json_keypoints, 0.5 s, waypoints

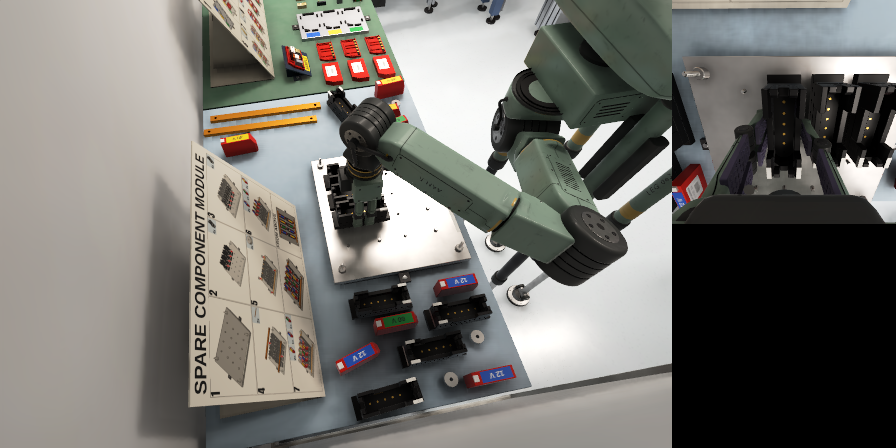R 615 98 930, 0 0 -100, -1 -100 0, 39. Base. Camera 734 491 1596, -8 -48 -87, -98 19 -2
{"arm": {"points": [614.8, 97.5, 1049.6, 614.9, 127.7, 929.7, 614.5, 68.3, 929.5]}, "base": [0.0, 0.0, 0.000]}

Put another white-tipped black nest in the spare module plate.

{"arm": {"points": [614.8, 97.4, 1033.6, 614.9, 123.3, 913.7, 614.5, 72.7, 913.5]}, "base": [-0.6, 0.4, 0.000]}
